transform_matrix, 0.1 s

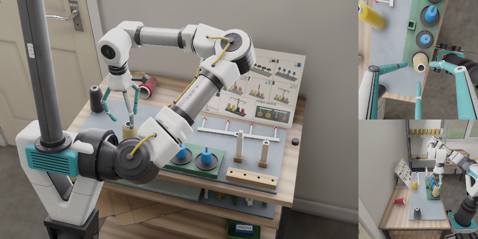R 386 -44 167, 1 0 -100, -94 34 -1, 68, tips 0 -40 199, 36 21 200, -34 21 199. Base. Camera -555 -522 1103, 70 22 -68, 26 -96 -4
matrix: -0.337 -0.942 0.006 0.386 -0.942 0.337 -0.003 -0.044 0.001 -0.007 -1.000 0.167; gripper: 0.068; thumb: 0.000 -0.040 0.199; index: 0.036 0.021 0.200; middle: -0.034 0.021 0.199
base: 0.000 0.000 0.000

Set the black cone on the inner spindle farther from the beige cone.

matrix: -0.337 -0.942 0.005 0.423 -0.942 0.336 -0.005 -0.001 0.003 -0.006 -1.000 0.188; gripper: 0.074; thumb: 0.000 -0.043 0.199; index: 0.038 0.023 0.200; middle: -0.038 0.023 0.199
